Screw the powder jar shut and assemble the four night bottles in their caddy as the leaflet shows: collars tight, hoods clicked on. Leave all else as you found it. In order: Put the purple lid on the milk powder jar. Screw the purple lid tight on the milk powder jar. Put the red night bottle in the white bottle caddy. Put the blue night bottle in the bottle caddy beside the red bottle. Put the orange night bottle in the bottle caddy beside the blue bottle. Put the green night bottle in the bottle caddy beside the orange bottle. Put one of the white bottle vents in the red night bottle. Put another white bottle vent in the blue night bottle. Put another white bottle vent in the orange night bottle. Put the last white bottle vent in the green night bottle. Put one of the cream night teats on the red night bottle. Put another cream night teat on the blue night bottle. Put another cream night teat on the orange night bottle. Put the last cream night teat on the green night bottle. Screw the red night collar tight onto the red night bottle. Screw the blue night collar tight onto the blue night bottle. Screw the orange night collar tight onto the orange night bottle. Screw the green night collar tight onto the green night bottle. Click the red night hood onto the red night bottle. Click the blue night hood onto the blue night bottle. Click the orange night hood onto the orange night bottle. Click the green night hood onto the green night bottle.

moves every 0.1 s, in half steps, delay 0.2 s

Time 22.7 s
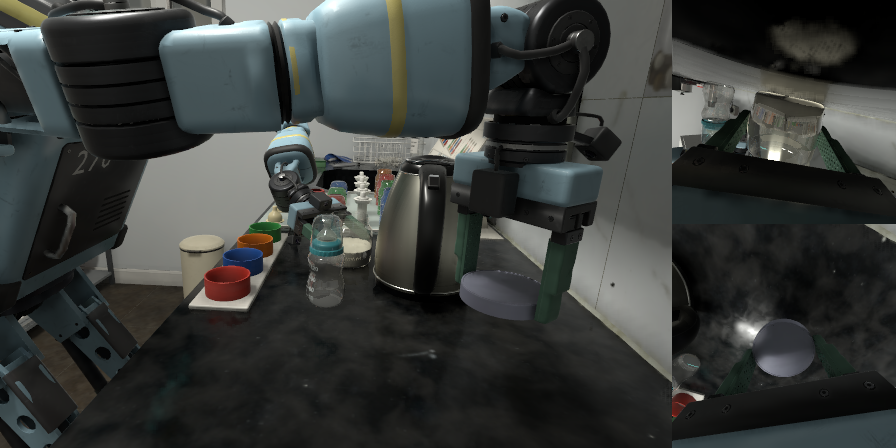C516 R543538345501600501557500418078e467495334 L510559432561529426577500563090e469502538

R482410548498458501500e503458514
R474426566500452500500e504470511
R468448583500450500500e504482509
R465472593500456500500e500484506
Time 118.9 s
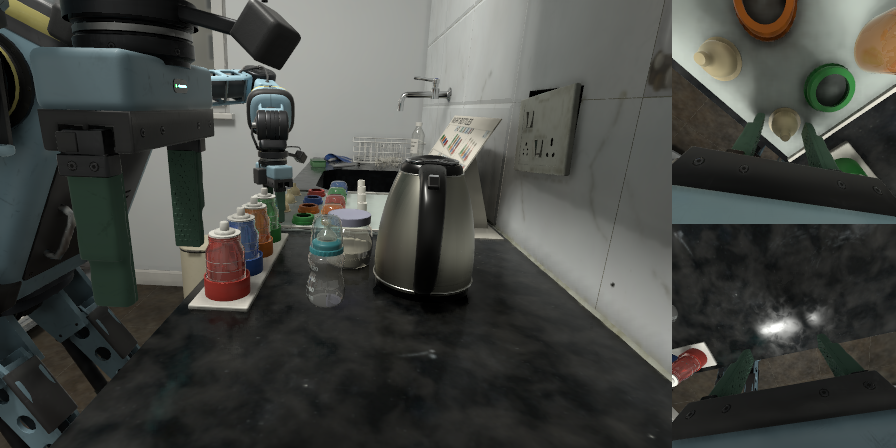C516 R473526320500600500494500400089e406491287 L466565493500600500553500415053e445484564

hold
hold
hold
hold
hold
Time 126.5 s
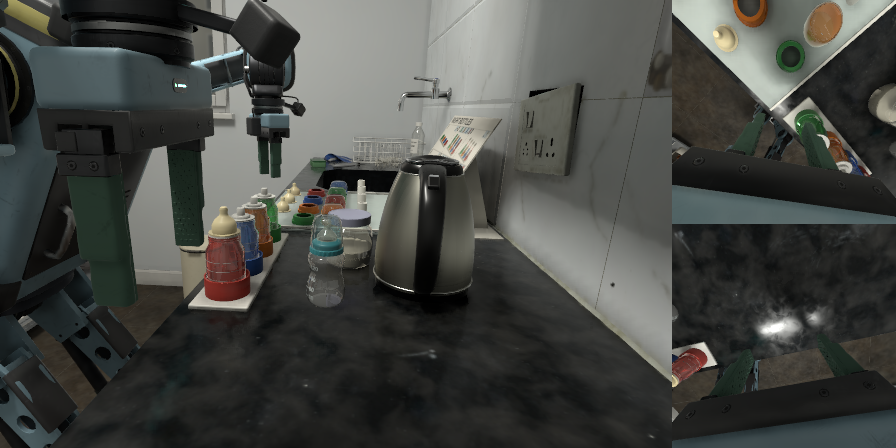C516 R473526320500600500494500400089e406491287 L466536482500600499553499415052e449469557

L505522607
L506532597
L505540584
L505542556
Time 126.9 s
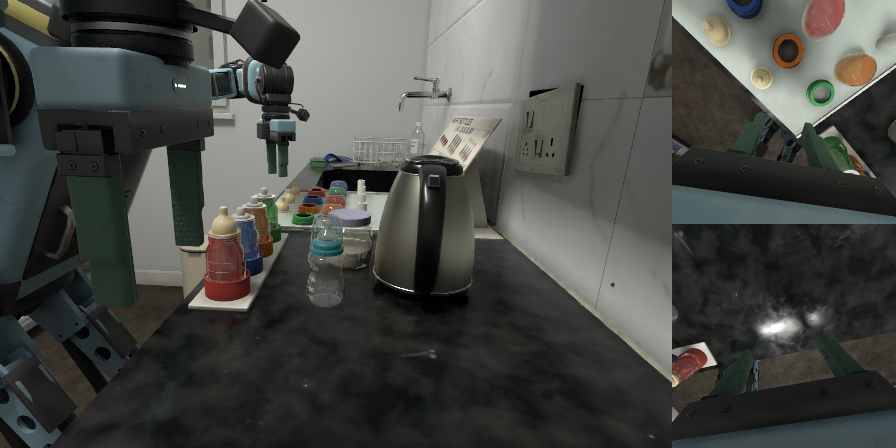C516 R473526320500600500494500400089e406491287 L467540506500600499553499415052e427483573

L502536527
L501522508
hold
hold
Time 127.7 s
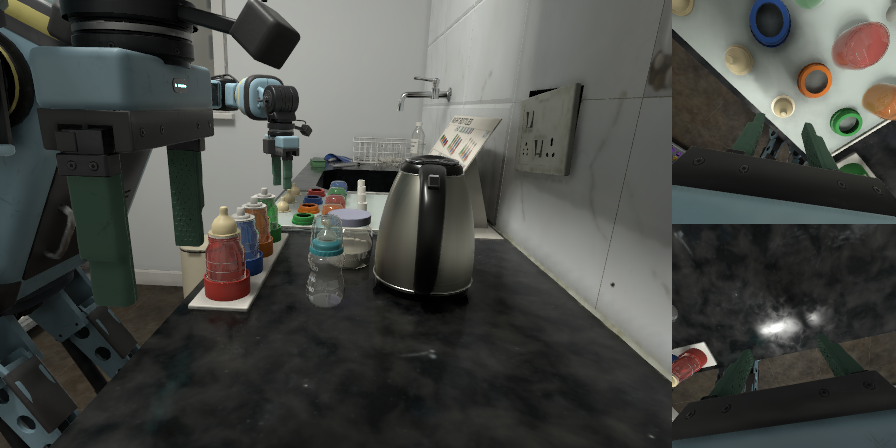C516 R473526320500600500494500400089e406491287 L468550519500600500553500415052e416491577

L501552502502500499500
L500544500
L500532500
L500518500
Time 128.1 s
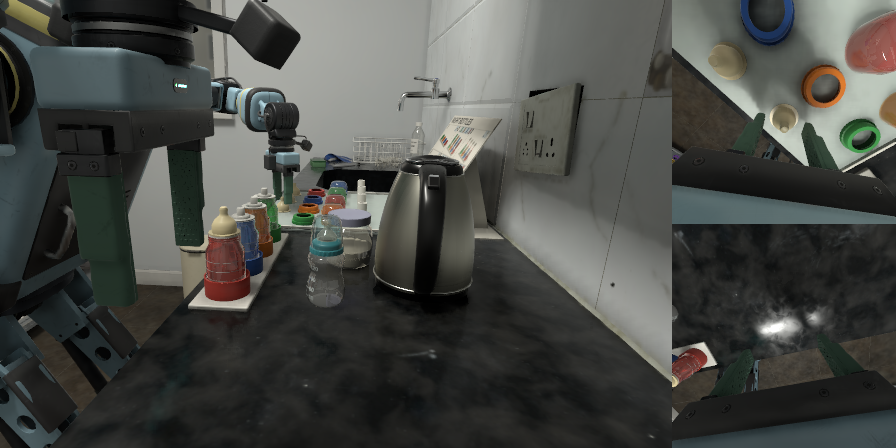C516 R473526320500600500494500400089e406491287 L468561519500600500553501415052e417492576

hold
hold
L500498500499500498469
hold
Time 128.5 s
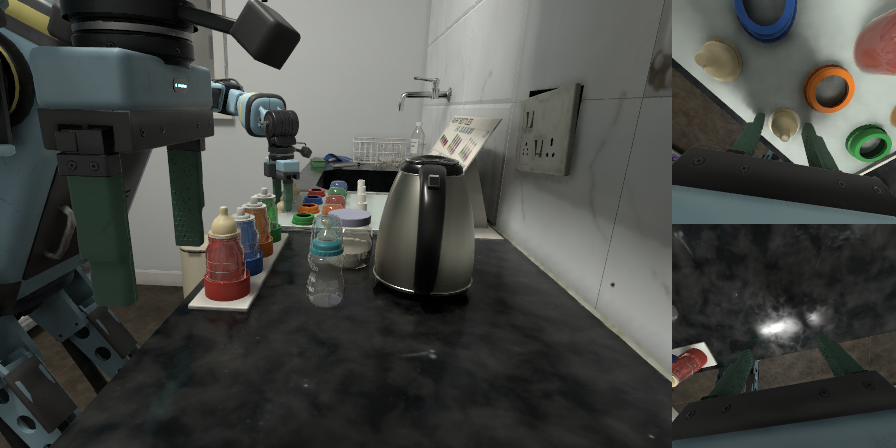C516 R473526320500600500494500400089e406491287 L468564519500600500553501415052e418493576

hold
hold
hold
hold
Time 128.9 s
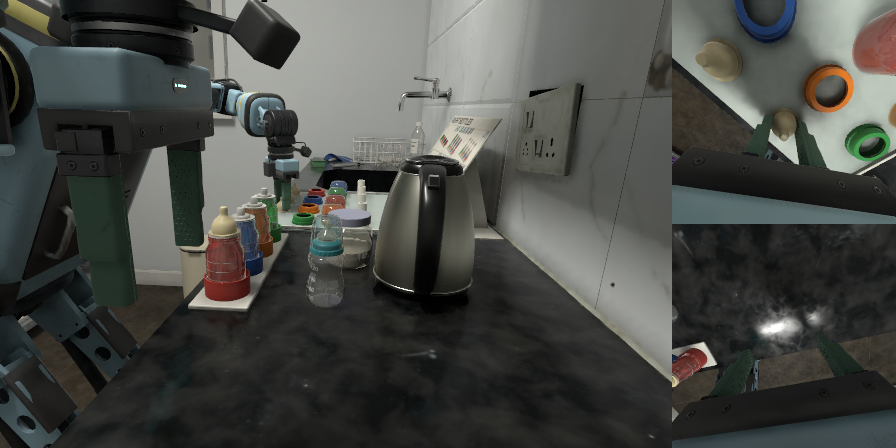C516 R473526320500600500494500400089e406491287 L468564519501600500553500415031e418493576

hold
hold
L499480498
L499456498
L500432494
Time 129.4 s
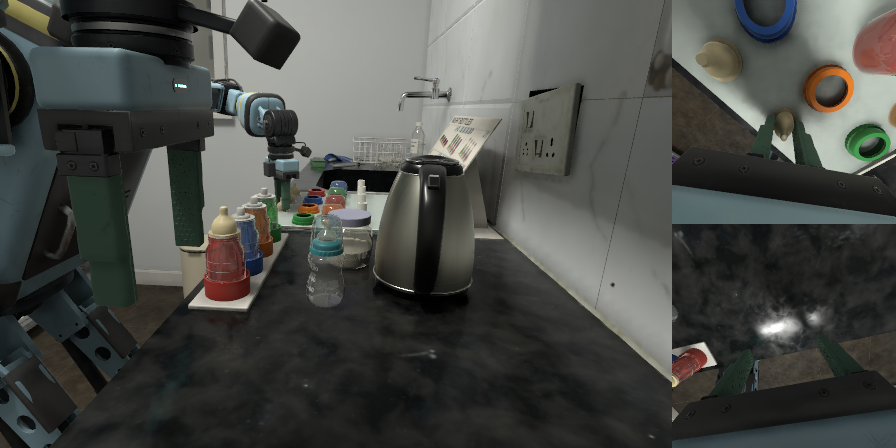C516 R473526320500600500494500400089e406491287 L468564519500600500553500415026e418493576

L499416486
L498410467
L498416445e547458484
L498434423e570444475
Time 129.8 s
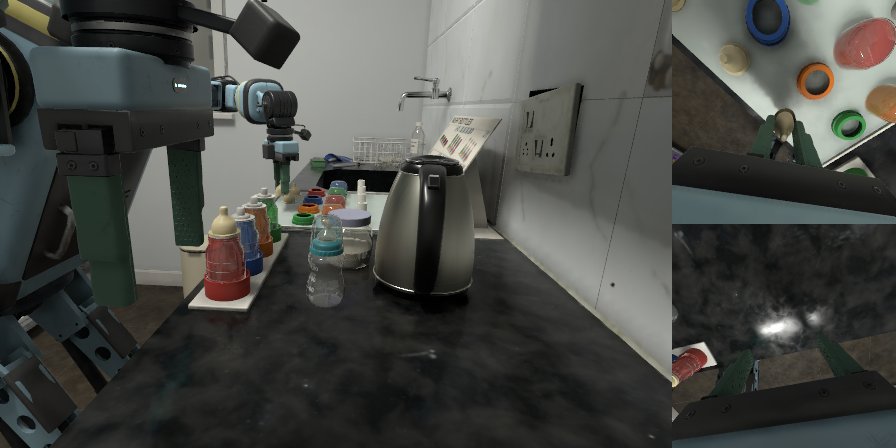C516 R473526320500600500494500400089e406491287 L468550518501600500553499415026e417491577

L499454408499500503500e585438460
L497476400
L498488396
L496496392e595450424
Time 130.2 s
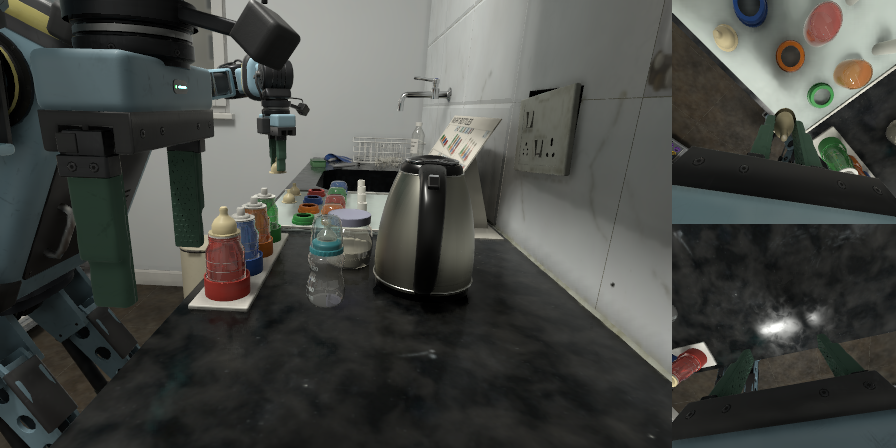C516 R473526320500600500494500400089e406491287 L467536502500600501553500415026e431480571

L496498392e591454413
L498498391e584460407
L498496391e575466402
L498496391e566470399
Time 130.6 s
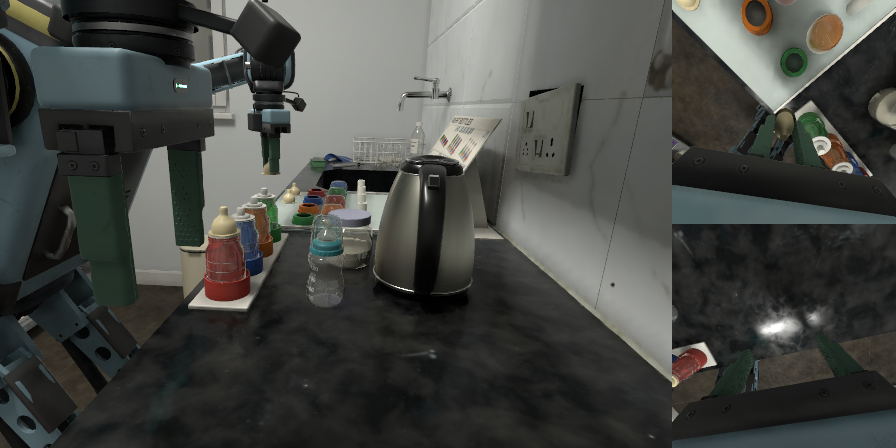C516 R473526320500600500494500400089e406491287 L467534479500600501553501415026e452469554

L498496391e557476394
L496496392498500501500e548482393
L496498392e540488394
L499496393e531492393
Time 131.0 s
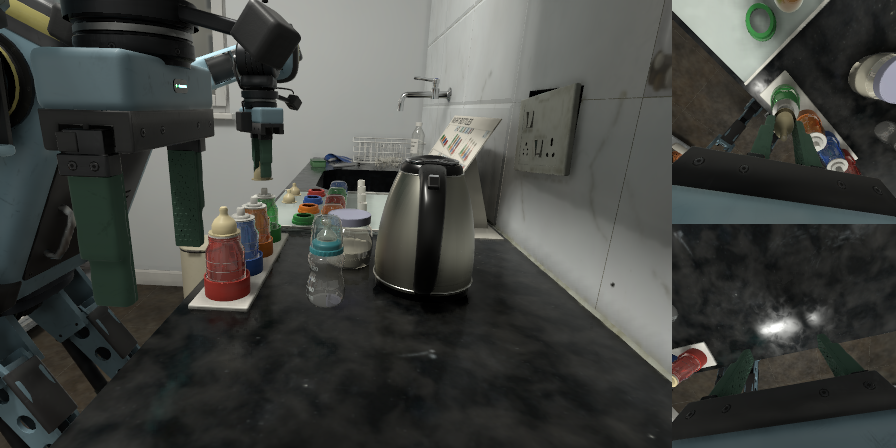C516 R473526320500600500494500400089e406491287 L466533456500600501554501416026e467462531

L498496396e523494399
L498496402e514496404
L498498413
L497498432
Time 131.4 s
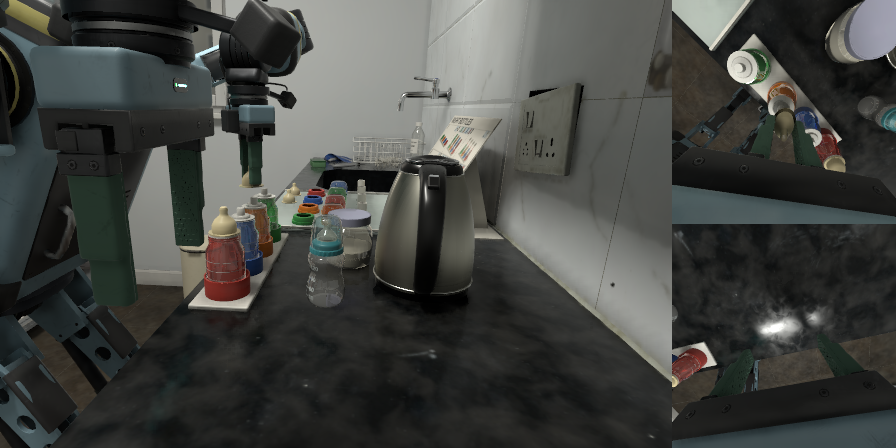C516 R473526320500600500494500400089e406491287 L465532432500600501554501416026e474459507

L500498455
L500498478
hold
L500500500
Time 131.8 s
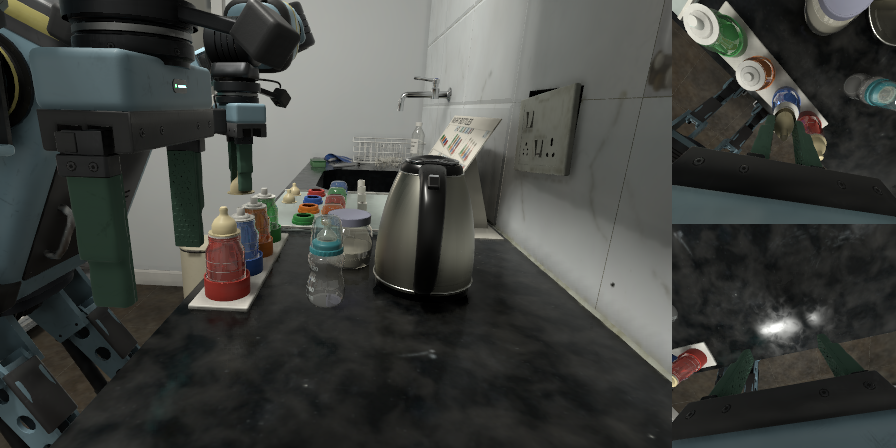C516 R473526320500600500494500400089e406491287 L464532417500600501554501416026e475460492

hold
L500502500
L501516502
L499530503
L498534501
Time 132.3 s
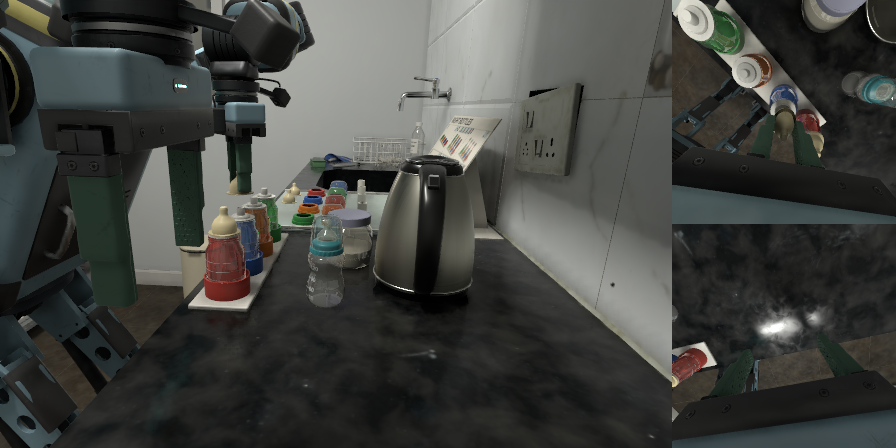C516 R473526320500600500494500400089e406491287 L464532416500600500554500416026e475460491

L500528500
L500522500
L500518500
L500512500
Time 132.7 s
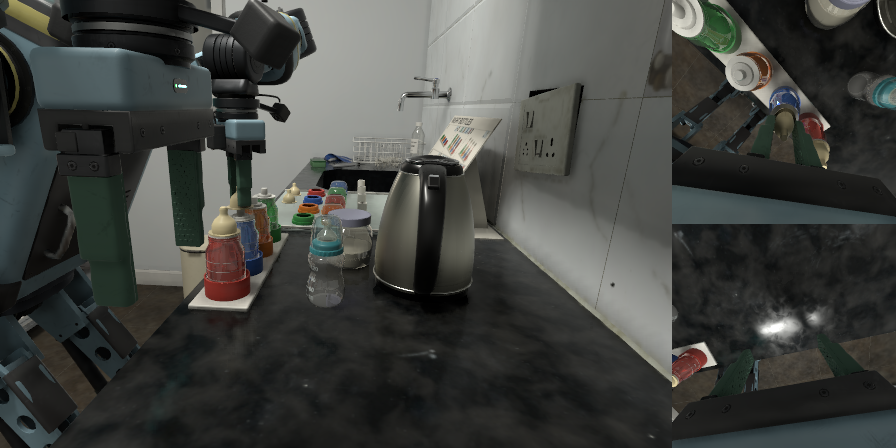C516 R473526320500600500494500400089e406491287 L464538417500600500554500416026e477463491

hold
hold
L500502500500500500510
L500502500500500500506
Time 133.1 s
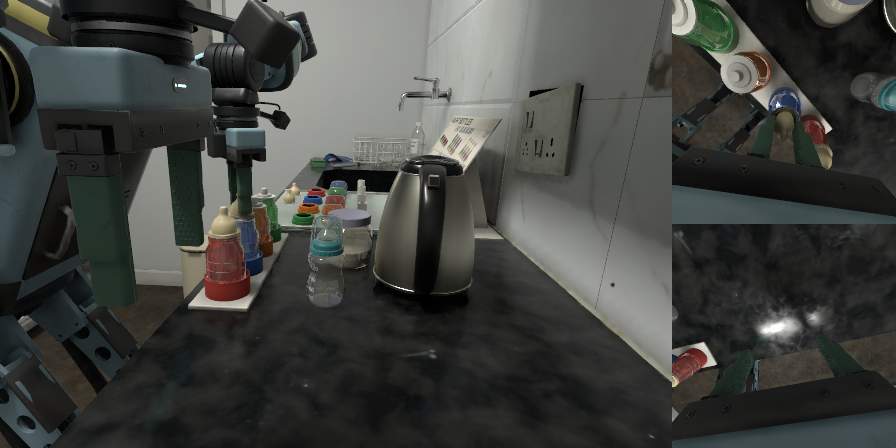C516 R473526320500600500494500400089e406491287 L464541417500600500554500416026e477464490

hold
hold
L500498500500500500514
hold
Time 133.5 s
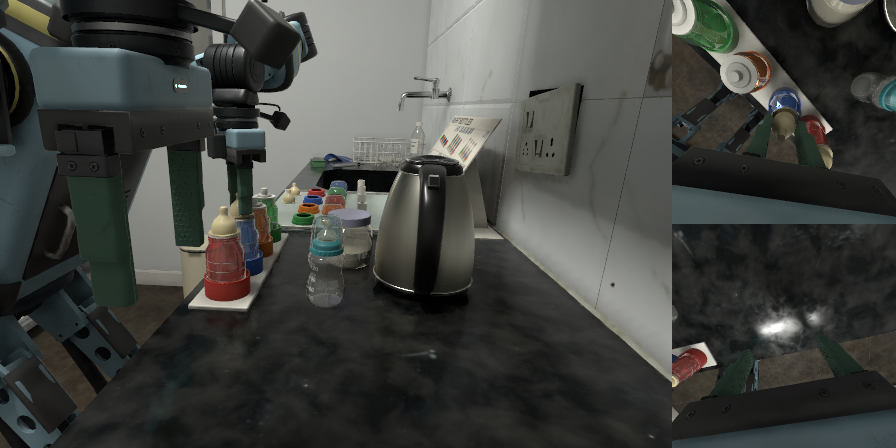C516 R473526320500600500494500400089e406491287 L464541417500600500553500416032e477465490

hold
hold
hold
hold
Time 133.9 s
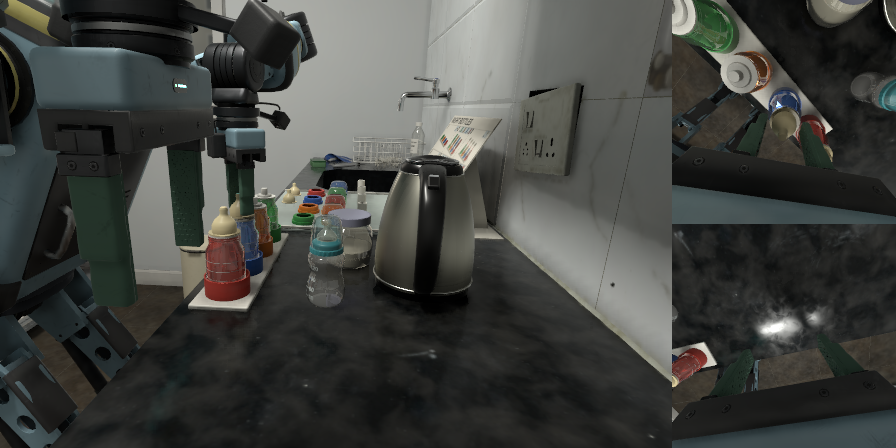C516 R473526320500600500494500400089e406491287 L464541417500600500553500415046e477464490

L500480500e495486504
L501458502e491474510
L501438513e487466522
L501432530500500500507
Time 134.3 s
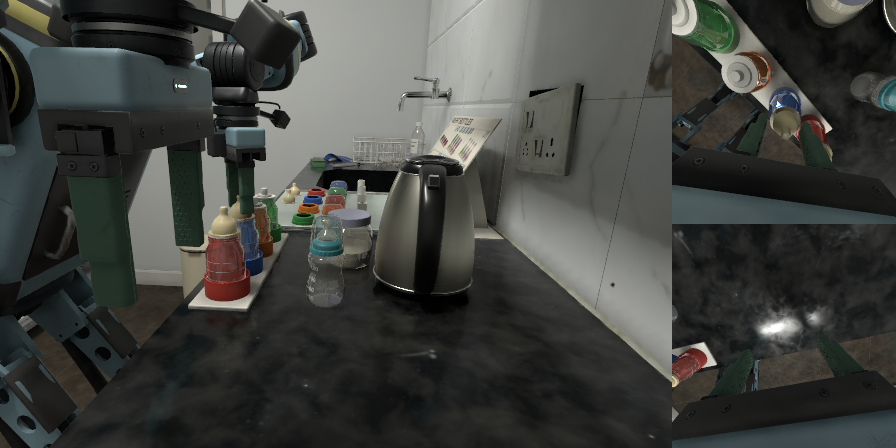C516 R473526320500600500494500400089e406491287 L464539417500600500554500416046e477463490

L501454562
L503484589
L503504602e486504602
L504514604e481510604
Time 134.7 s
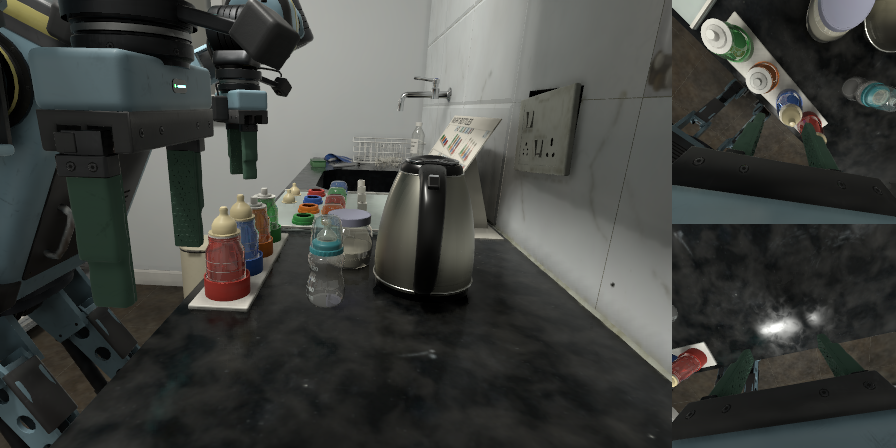C516 R473526320500600500494500400089e406491287 L465527424500600500554500416053e474457500

L503520602e477518606
L503522602e469520602
L503522602
L503522602
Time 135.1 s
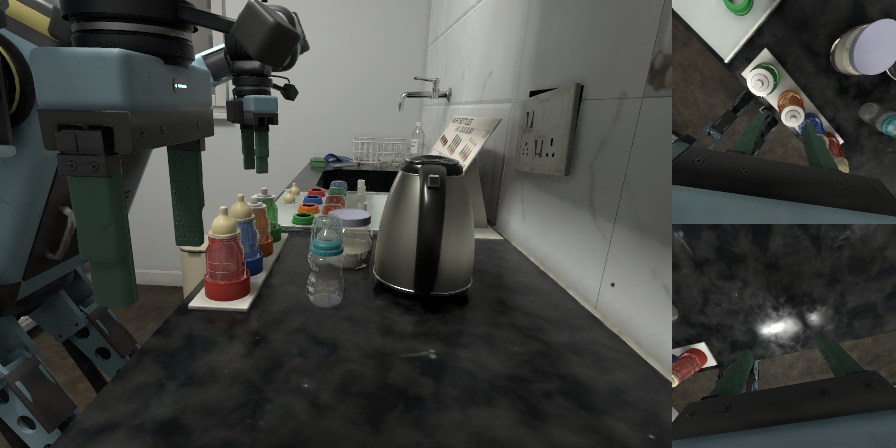C516 R473526320500600500494500400089e406491287 L466529446500600499554499416053e470460523

L503522602
L503522602e436536594
L503522602e427538589
L503520602e419542583
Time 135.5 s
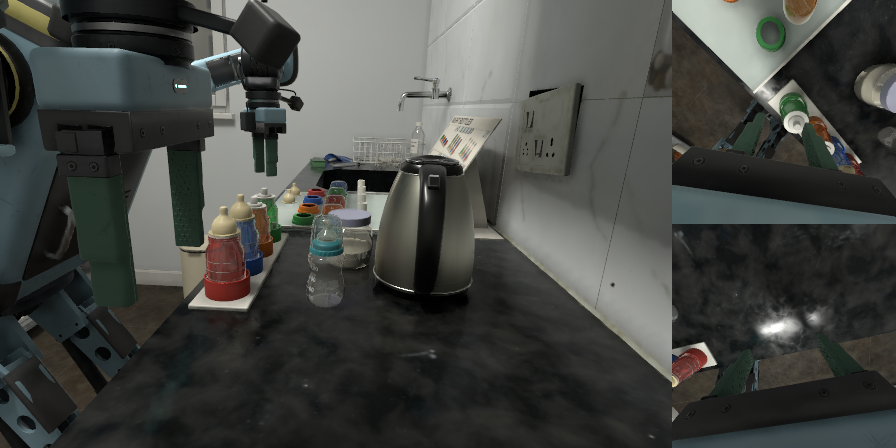C516 R473526320500600500494500400089e406491287 L466534468500600499553500415053e460467545

L503520602e413544575
L503520602e407546569
L505522601502500499500
L505522601
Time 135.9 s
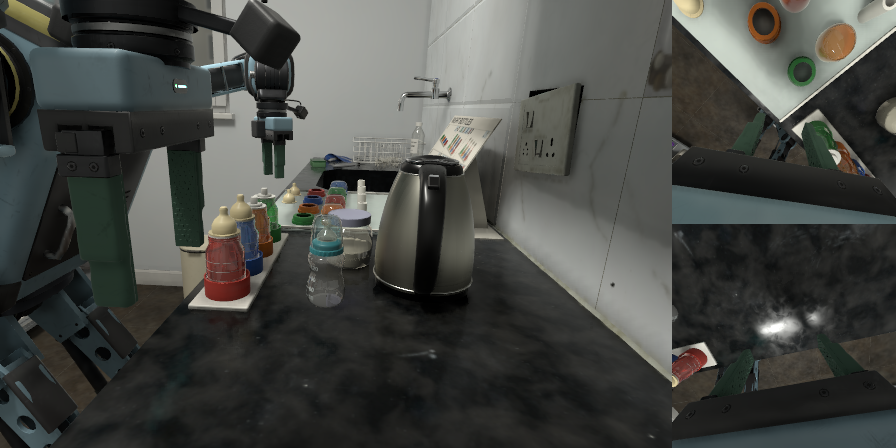C516 R473526320500600500494500400089e406491287 L467538491500600499553500415053e442476564

L504522604
L504520604
L504520604
L505522601
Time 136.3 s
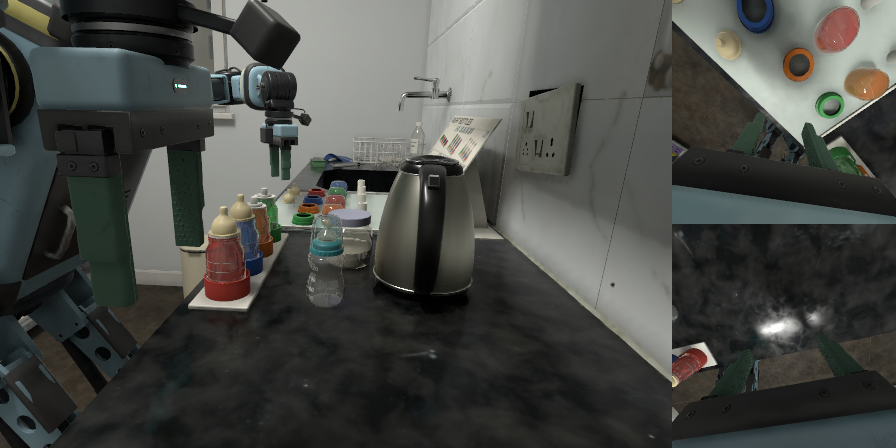C516 R473526320500600500494500400089e406491287 L468543513500600499553499415053e421488575

L505520595
L505516584e451524502
L503512563e468520500
L502508542504498499500
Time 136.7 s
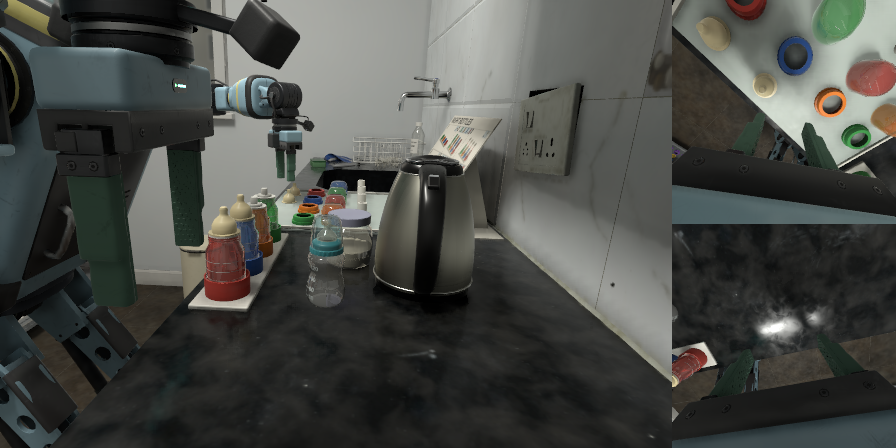C516 R473526320500600500494500400089e406491287 L469548535499600499553499415053e404495578

L502504521
hold
hold
L500500500
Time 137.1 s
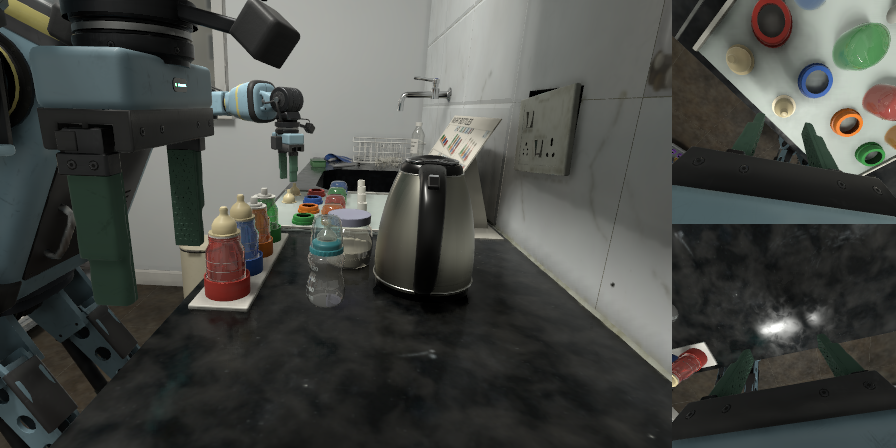C516 R473526320500600500494500400089e406491287 L469550545500600500554500416053e399498578

L500504500
L500520500
L502538499
L503550501
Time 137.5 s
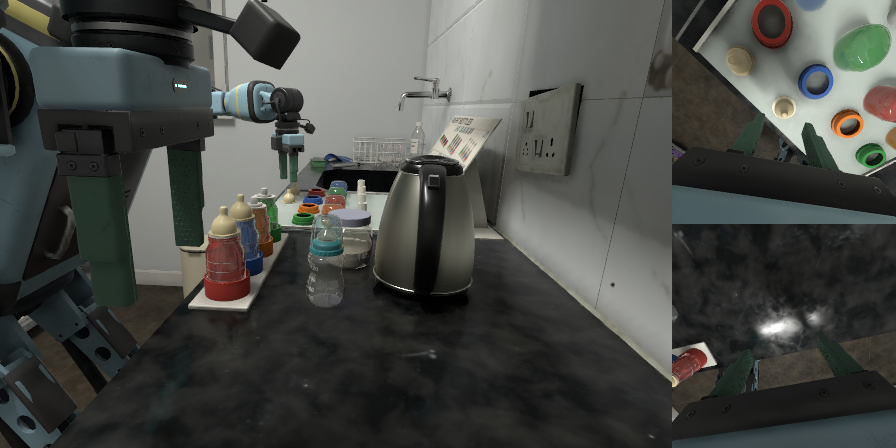C516 R473526320500600500494500400089e406491287 L469551545500600500554500416053e399498578

L501554502
L500544500
L499532498
L500516500
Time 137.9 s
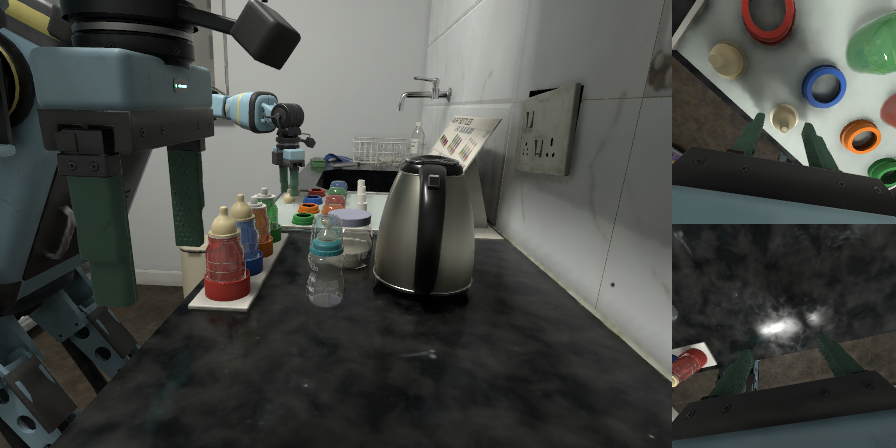C516 R473526320500600500494500400089e406491287 L469561545500600500554500416053e400498578

L500504500
hold
L500500500500502500469
hold
hold
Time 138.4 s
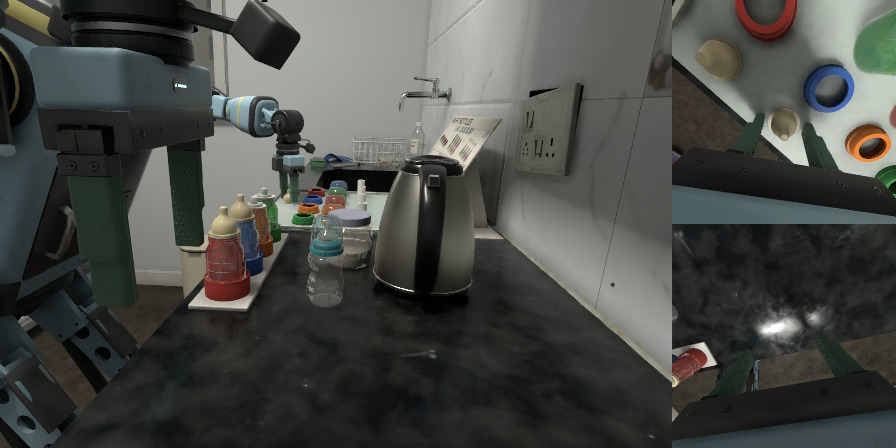C516 R473526320500600500494500400089e406491287 L469564545500600500554500416053e400498578

hold
hold
hold
hold
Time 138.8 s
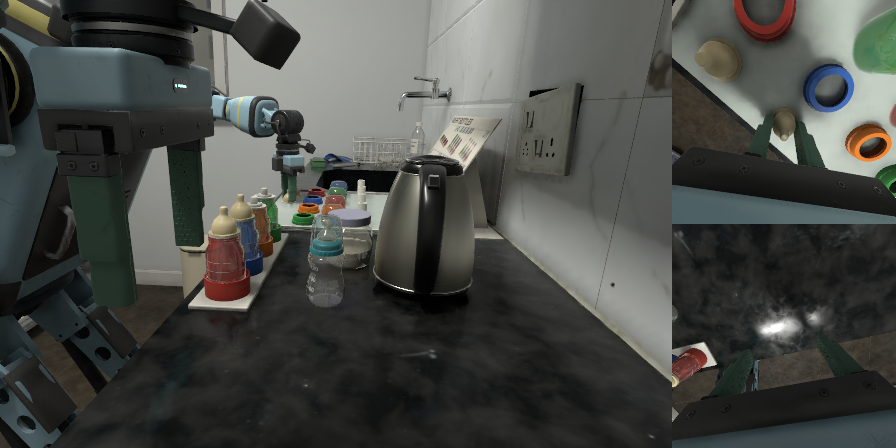C516 R473526320500600500494500400089e406491287 L469564545500600500553500415029e400498578

hold
L499480498500500500495
L499460492
L499446470
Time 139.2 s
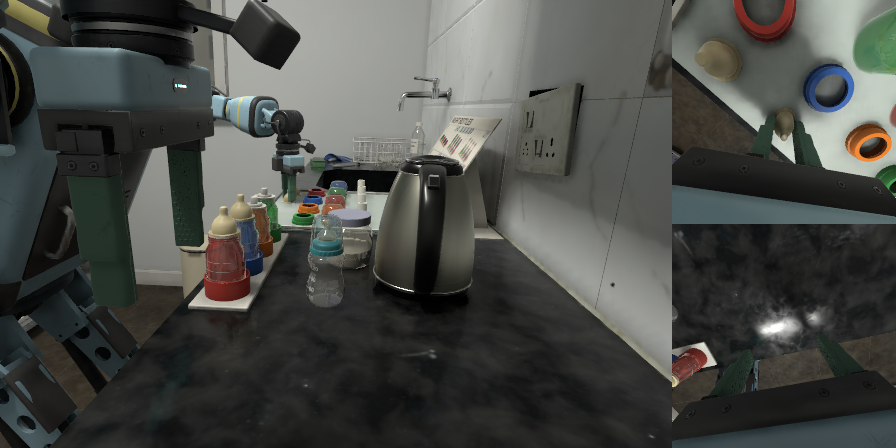C516 R473526320500600500494500400089e406491287 L469564545500600500553500415026e400498578

L498442445
L498448423498500501500
L499458408
L497466400
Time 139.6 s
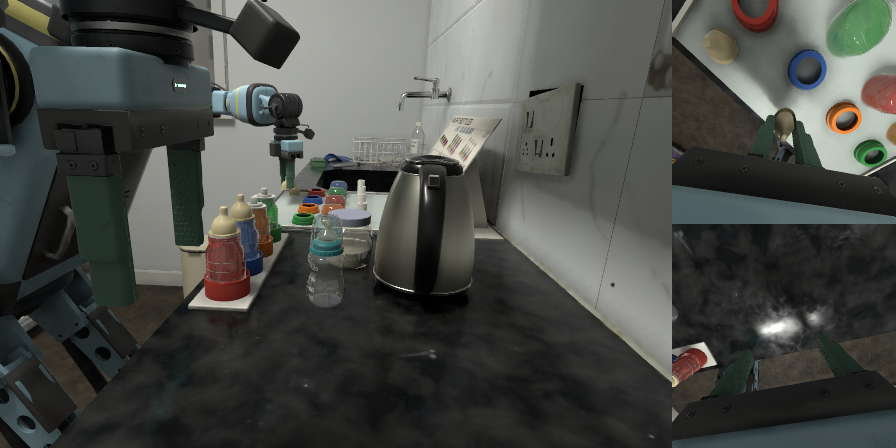C516 R473526320500600500494500400089e406491287 L469552537500600500553500415025e402497578

L497472398
Re502500499 L497474398e587452477
L497474398e591446469
L497474400e593444457
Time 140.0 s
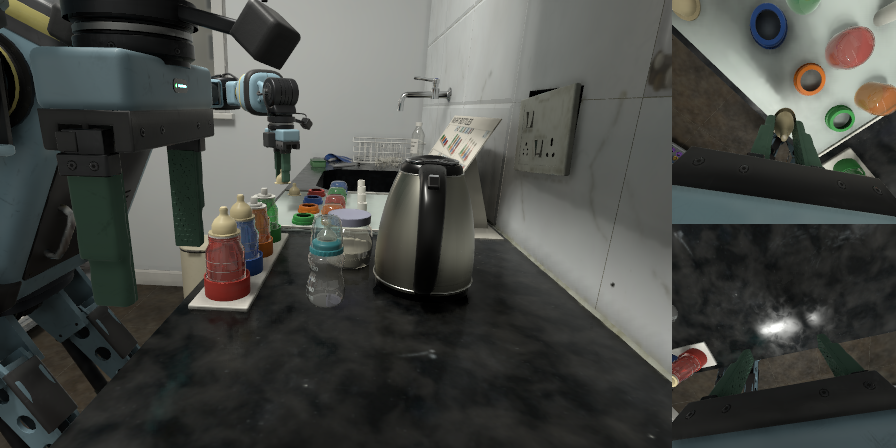C516 R473526320500600500494500400089e406491287 L468545515500600500553500415025e417490576

L497476398
L497472398498500501500
L497474398
L499474397e583452420
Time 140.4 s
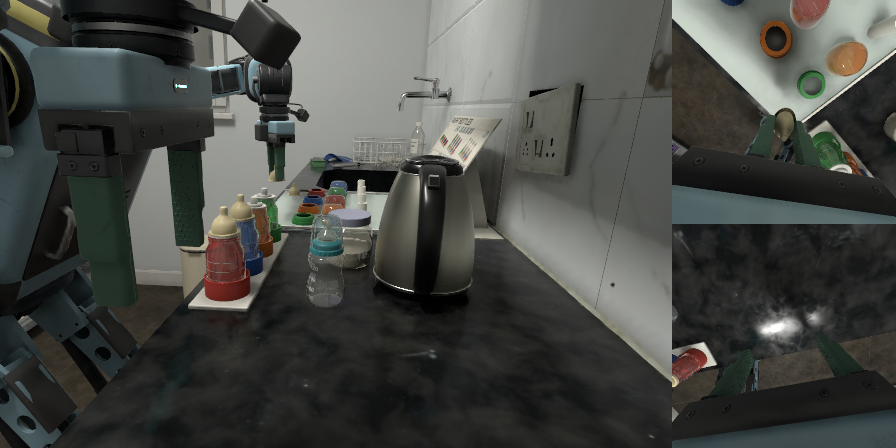C516 R473526320500600500494500400089e406492287 L467539493500600501553501415025e438478567

L497474400e572448414
L497472400e563452409
L497474398e558462406
L497476398498500501500e550468403
